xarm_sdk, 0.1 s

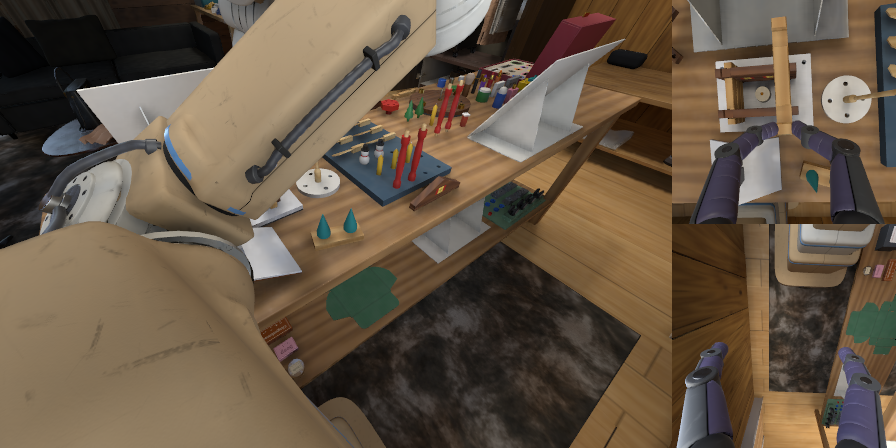R 367 -178 211, 0 0 -100, 0 100 0, 126, tips 0 -74 146, 0 74 147. L 238 550 180, -4 33 -94, 100 -4 -6, 11, tips 0 15 145, 0 -13 144. Base. Head 55 45. Camera 87 67 443, 40 58 -71, 82 -57 0
right.set_servo_cartesian([367.0, -177.7, 210.6, 180.0, -0.1, 180.0])
right.set_gripper_position(850)
right.move_thumb(0.0, -74.4, 146.1)
right.move_index(0.0, 73.7, 146.7)
left.set_servo_cartesian([237.8, 549.8, 180.4, -176.4, -19.3, 86.4])
left.set_gripper_position(77)
left.move_thumb(0.0, 15.3, 144.5)
left.move_index(0.0, -12.7, 144.3)
base.move(0.0, 0.0, 0.0)
head.move(55.1, 45.1)

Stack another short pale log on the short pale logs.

right.set_servo_cartesian([366.8, -177.6, 210.7, 180.0, -0.2, 180.0])
right.move_index(0.0, 73.6, 146.7)
left.set_servo_cartesian([236.6, 550.0, 128.4, -176.5, -19.5, 86.5])
left.set_gripper_position(0)
left.move_thumb(0.0, -7.4, 132.6)
left.move_index(0.0, 18.4, 126.2)
base.move(-0.1, 0.0, 0.0)
